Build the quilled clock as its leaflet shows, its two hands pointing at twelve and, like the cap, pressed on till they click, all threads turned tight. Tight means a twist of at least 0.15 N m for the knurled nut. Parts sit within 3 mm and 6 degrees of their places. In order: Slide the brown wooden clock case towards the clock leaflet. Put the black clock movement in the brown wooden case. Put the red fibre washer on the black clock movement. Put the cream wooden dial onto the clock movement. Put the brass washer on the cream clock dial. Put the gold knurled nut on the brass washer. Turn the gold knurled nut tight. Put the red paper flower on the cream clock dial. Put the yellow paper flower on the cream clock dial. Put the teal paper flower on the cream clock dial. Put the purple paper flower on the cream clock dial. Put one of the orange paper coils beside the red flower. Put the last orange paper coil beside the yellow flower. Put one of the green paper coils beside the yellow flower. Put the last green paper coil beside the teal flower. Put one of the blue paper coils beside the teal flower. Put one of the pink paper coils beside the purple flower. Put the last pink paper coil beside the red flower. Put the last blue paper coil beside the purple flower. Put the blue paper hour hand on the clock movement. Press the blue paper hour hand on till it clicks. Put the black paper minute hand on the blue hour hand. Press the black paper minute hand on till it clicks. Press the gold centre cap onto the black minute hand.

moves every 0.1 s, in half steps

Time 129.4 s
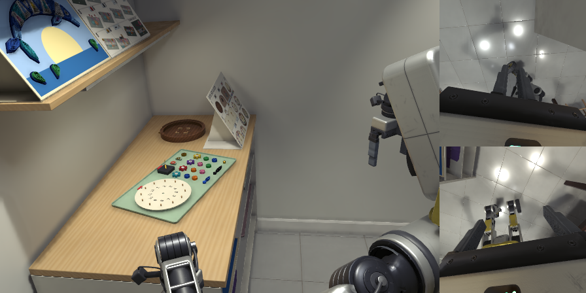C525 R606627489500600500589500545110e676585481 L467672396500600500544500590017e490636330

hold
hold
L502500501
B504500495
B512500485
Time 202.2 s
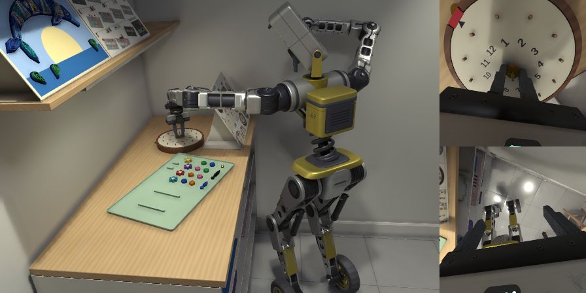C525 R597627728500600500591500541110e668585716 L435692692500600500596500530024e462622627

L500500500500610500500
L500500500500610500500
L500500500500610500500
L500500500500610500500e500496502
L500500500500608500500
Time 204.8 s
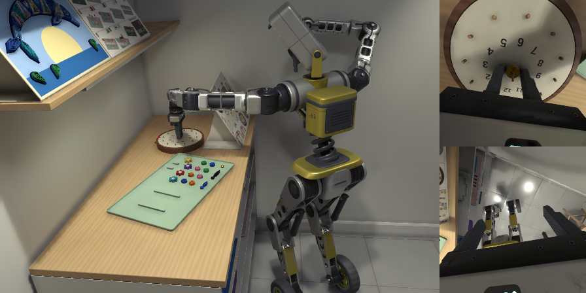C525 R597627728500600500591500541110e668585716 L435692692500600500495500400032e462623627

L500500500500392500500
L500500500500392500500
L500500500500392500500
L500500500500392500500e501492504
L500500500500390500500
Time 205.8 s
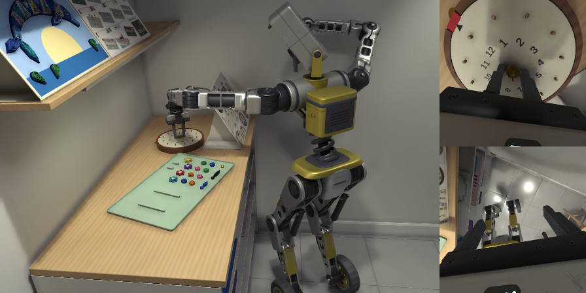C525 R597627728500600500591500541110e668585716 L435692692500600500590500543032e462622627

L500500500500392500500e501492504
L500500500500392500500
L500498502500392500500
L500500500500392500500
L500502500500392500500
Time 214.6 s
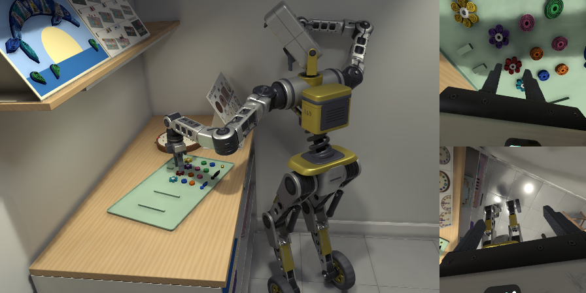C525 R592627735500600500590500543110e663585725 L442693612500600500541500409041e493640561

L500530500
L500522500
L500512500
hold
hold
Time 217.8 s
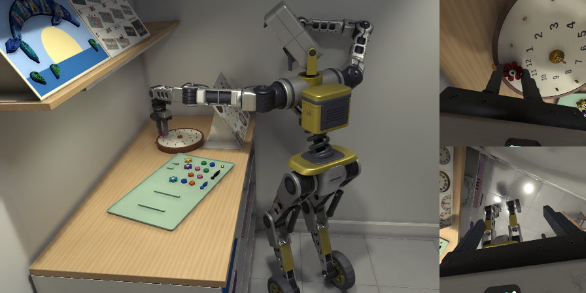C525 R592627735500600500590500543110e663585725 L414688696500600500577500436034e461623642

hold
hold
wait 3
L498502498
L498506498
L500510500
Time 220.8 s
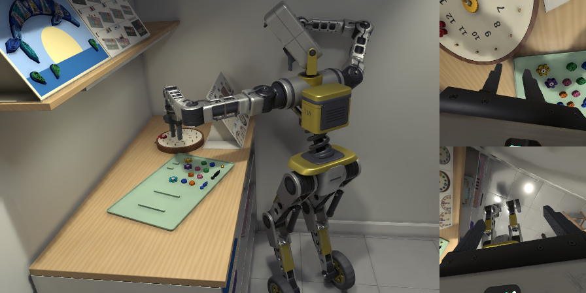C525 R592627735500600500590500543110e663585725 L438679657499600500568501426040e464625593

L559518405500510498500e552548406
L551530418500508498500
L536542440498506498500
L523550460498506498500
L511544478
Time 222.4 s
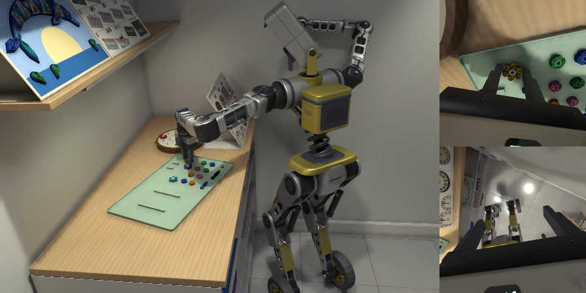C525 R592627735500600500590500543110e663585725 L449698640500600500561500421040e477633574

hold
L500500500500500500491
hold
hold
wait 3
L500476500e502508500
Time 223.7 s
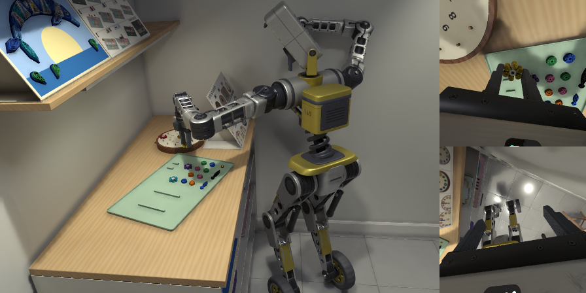C525 R592627735500600500590500543110e663585725 L447681649500600500565501424034e471631581

L484480617500490500500
L485492621500490500500
L485500621500492500500
L485502621500492500500e477464622
L485502621502490500500e489466623
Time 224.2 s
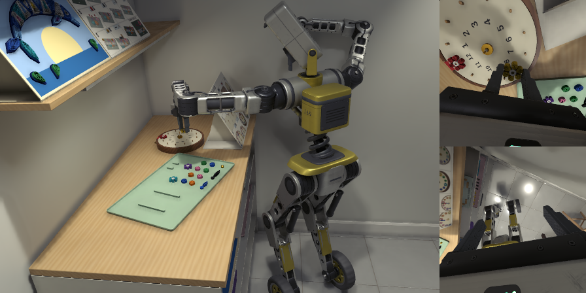C525 R592627735500600500590500543110e663585725 L443678682500600499571499429034e459619613

L484502619502490502500
L485510607502492502500
L487520593502494502500
L488530572502494502500
L491538550
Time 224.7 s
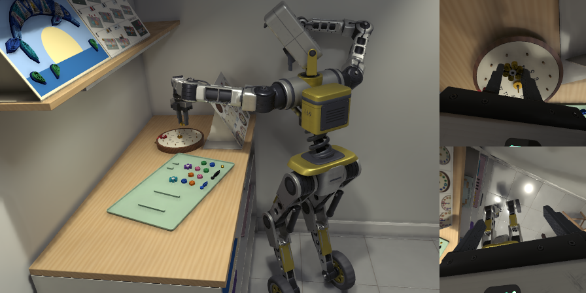C525 R592627735500600500590500543110e663585725 L439682710500600500576500435034e461618642

L493538525500498500500
L497530506500498500500
L498516500
hold
hold
L500502500
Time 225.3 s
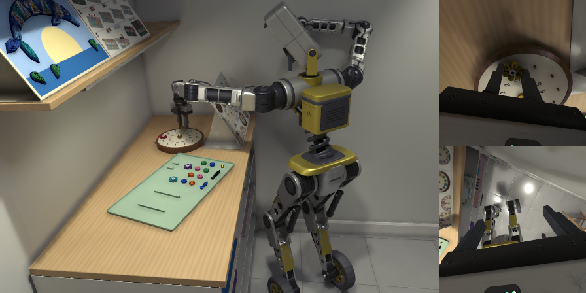C525 R592627735500600500590500543110e663585725 L439689713500600500577500436034e463621647

hold
L500504502
L500508502
L500510500
L500510500
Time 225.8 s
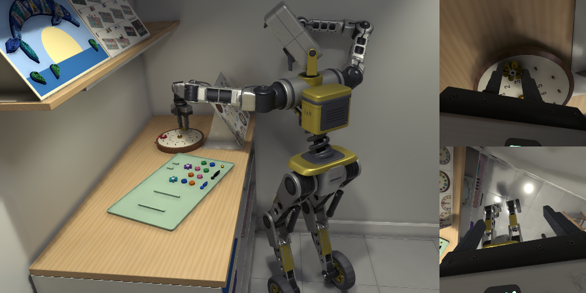C525 R592627735500600500590500543110e663585725 L439690713500600500577500436034e463621647

L500512500
L500510500
L500506500
hold
hold
hold
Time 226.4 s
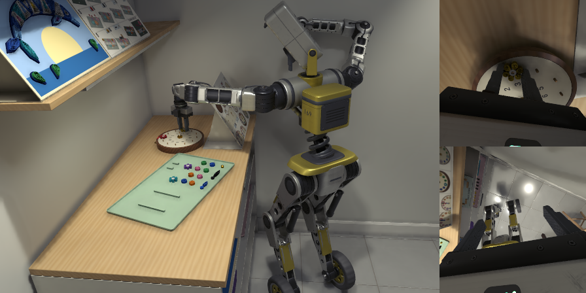C525 R592627735500600500590500543110e663585725 L439692713500600500577500436034e463622647

L500502500500500500506
hold
hold
hold
L500476500
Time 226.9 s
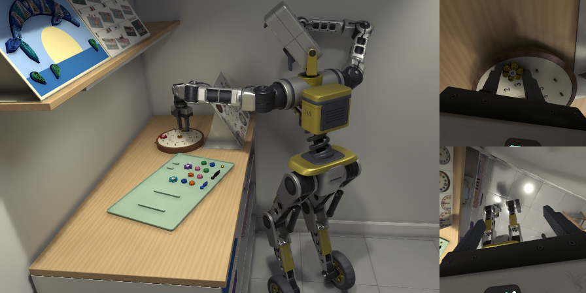C525 R592627735500600500590500543110e663585725 L439692713500600500577500436040e463622647

L499452494
L500442468500504500500
L497446434500506500500
L495464406500508500500
L496482387500508500500e486496385
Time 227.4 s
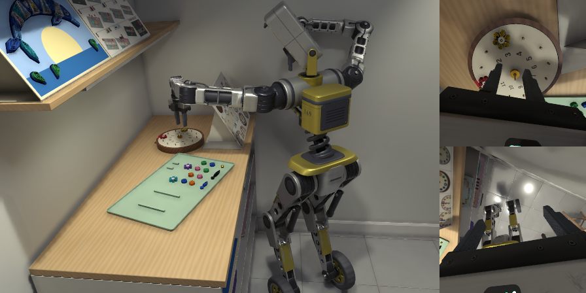C525 R592627735500600500590500543110e663585725 L438679697499600500574501432040e459617632

L497494379500508500500e494506384
L497498379500508498500
L495500379498508498500
L495502379498508500500
L495502379498508500500
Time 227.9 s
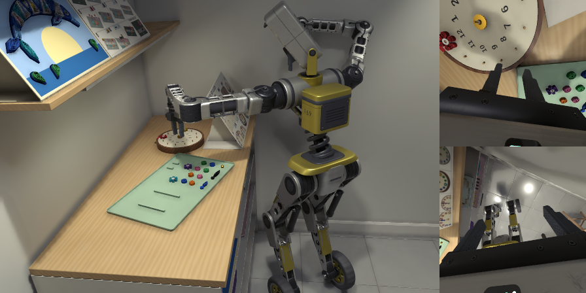C525 R592627735500600500590500543110e663585725 L437679664499600500568501427040e462623599

L495500379500508498500
L495500379500508498500e550544408
L495500379498508500500e555546418
L495500379498508500500e559542427
L495502379498508498500e561526433
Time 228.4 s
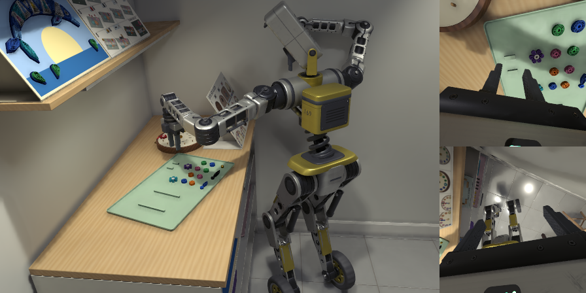C525 R592627735500600500590500543110e663585725 L437678631500600501563501422040e477635574

L495506379498508498500e564500435
L496508383498508500500e564484439
L496518398498508500500e554490454
L496530414500506500500e546504467
L495542438500506500500e533508479
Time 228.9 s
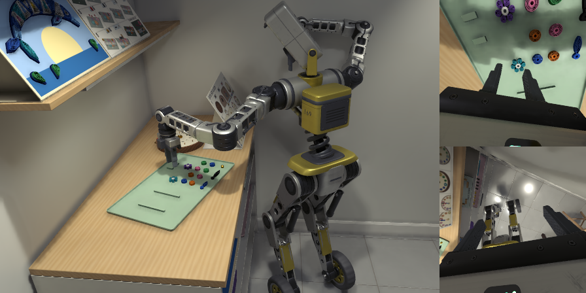C525 R592627735500600500590500543110e663585725 L436684603500600500557500418040e493635560

L499546462e521510489
L500540482498502500500
L499530492500502500500
L500516498
L500506500500500500500
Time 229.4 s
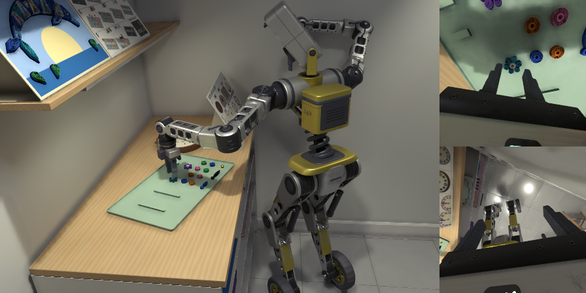C525 R592627735500600500590500543110e663585725 L436692599500600500555500417040e496636559

hold
hold
L502514502500502500500
L502528502500504500500
L500528500
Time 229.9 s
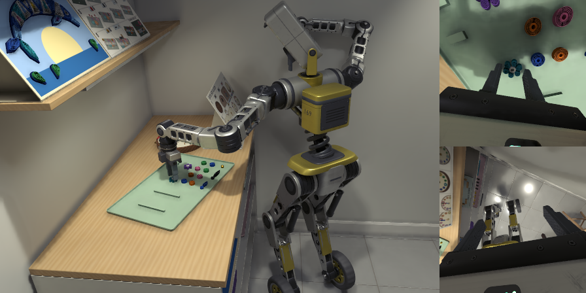C525 R592627735500600500590500543110e663585725 L436696599500600500554500416040e496637559

L500522500
L500512500
hold
hold
L500500500500500500491
hold
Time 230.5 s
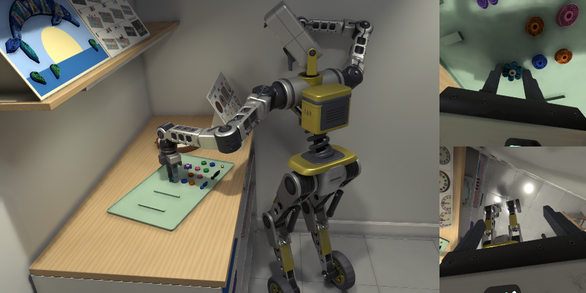C525 R592627735500600500590500543110e663585725 L436698599500600500554500416033e495637559

hold
hold
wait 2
L500474500e500500500
L501448504500498500500e500500500
L505428523500494500500e492492503
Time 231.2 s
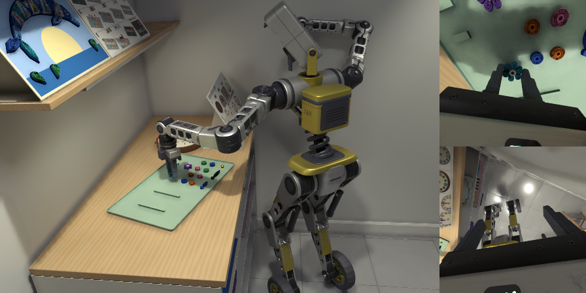C525 R592627735500600500590500543110e663585725 L436690600500600500555500416034e496637559

L511422549500492500500e481486509
L519438580500492500500e465488521
L525462606500490500500e447490538
L527482619500488498500e440490547
L529494623500488498500e437484553
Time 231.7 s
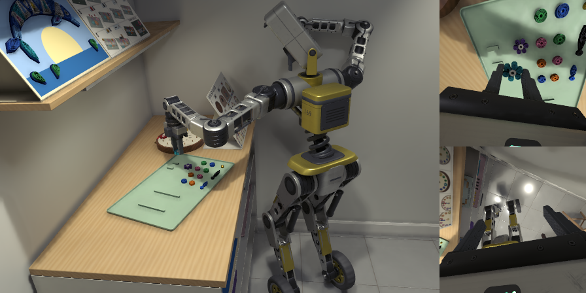C525 R592627735500600500590500543110e663585725 L442678626500600500563500422034e485634566

L529500623500490500500e436478561
L529502623500490500500e436482574
L529500623500488500500
L529500621502488500500
L529502621502490500500
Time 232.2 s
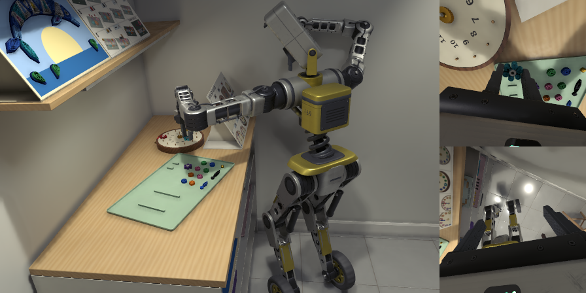C525 R592627735500600500590500543110e663585725 L450678660500600499570499429034e467627587

L527502619502490500500
L526508612500490500500
L524516598502490500500
L518528574502492500500
L511538551502494500500
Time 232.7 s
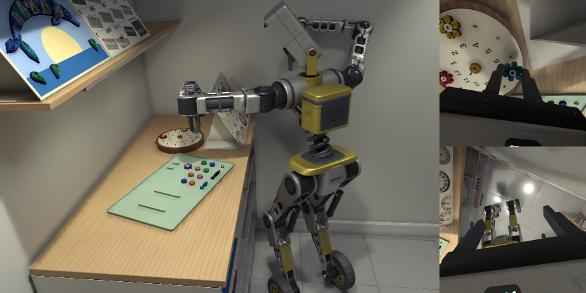C525 R592627735500600500590500543110e663585725 L456683686500600499576499435034e459622614

L504536528502496502500
L501530508
L500518500
L500506500500500500500
hold
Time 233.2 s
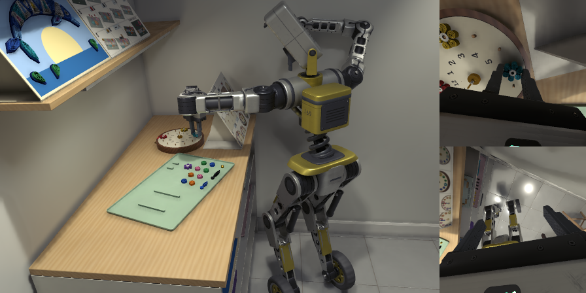C525 R592627735500600500590500543110e663585725 L456689689500600500577500436034e458623617

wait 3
L500502500
L500506500
L500510500
L500512500
L500512500
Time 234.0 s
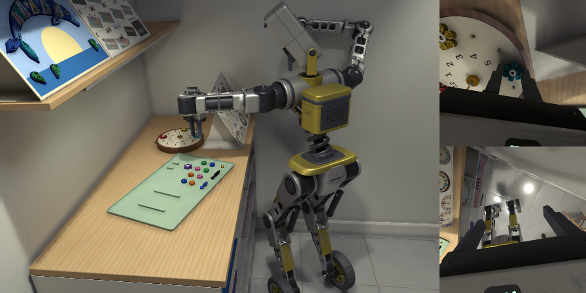C525 R592627735500600500590500543110e663585725 L456691689500600500577500436034e458623618

L500510500
hold
hold
L500500500500500500510
L500500500500500500506
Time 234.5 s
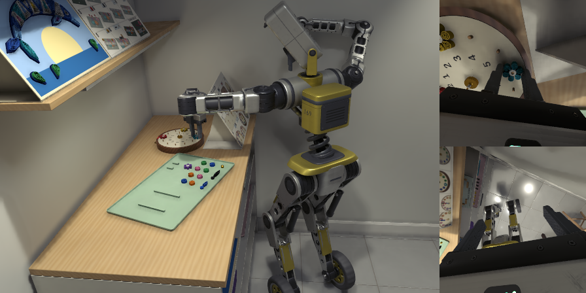C525 R592627735500600500590500543110e663585725 L456692689500600500577500436044e458624618

hold
hold
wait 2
L500476500
L499452492500502500500
L497444464500506500500
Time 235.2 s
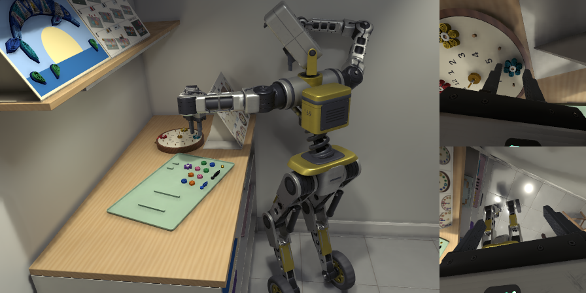C525 R592627735500600500590500543110e663585725 L456687688500600500577500436040e459623617

L492448430500510500500
L488464401500512498500
L486482385500514498500
L485494379500514500500
L485498379498514500500e554530394
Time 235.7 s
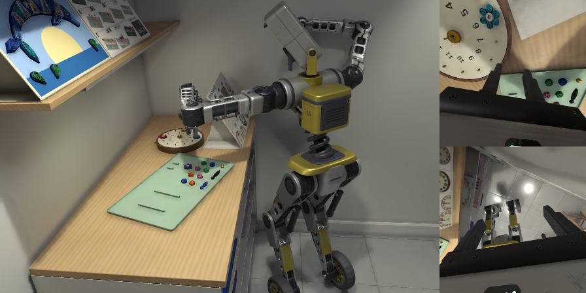C525 R592627735500600500590500543110e663585725 L453678661500600501569501427040e466626590

L485504377498514500500e561536401
L485508381500514500500e568534410
L487518393498512498500e564524426
L490530411498512498500e557516444
L491542435498510500500e545512459
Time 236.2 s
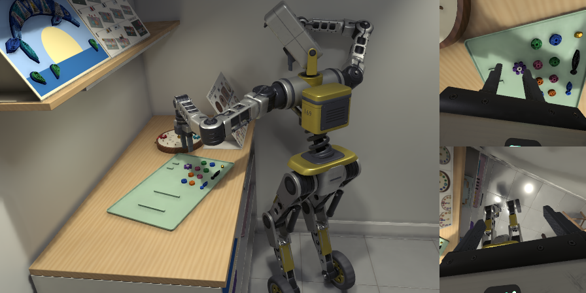C525 R592627735500600500590500543110e663585725 L450682631500600500559500419040e483633567

L494548456498508500500
L497542478
L499532492500502500500
L500518498
hold
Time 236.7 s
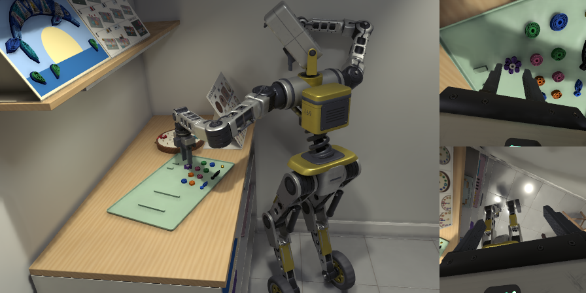C525 R592627735500600500590500543110e663585725 L449692625500600500555500417040e487634564

hold
hold
L500514502500502500500
L500528502500504500500
L500530500
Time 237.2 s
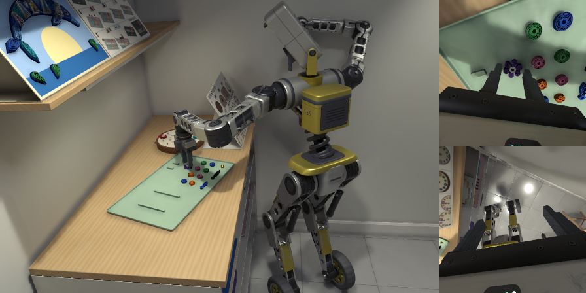C525 R592627735500600500590500543110e663585725 L449696625500600500554500416040e487634564

L500522500
L500512500
hold
hold
L500500500500500500491
hold
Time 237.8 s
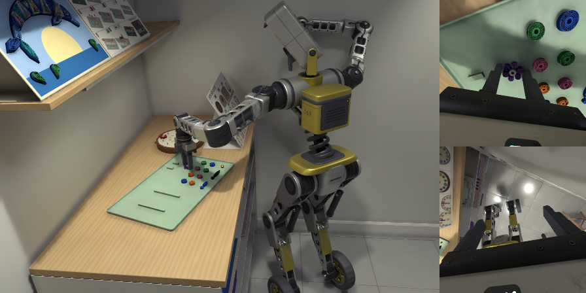C525 R592627735500600500590500543110e663585725 L449698625500600500554500416040e487633564

hold
hold
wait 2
L500474500e504506497
L499446504500498500500e502508500
L491428521500492500500
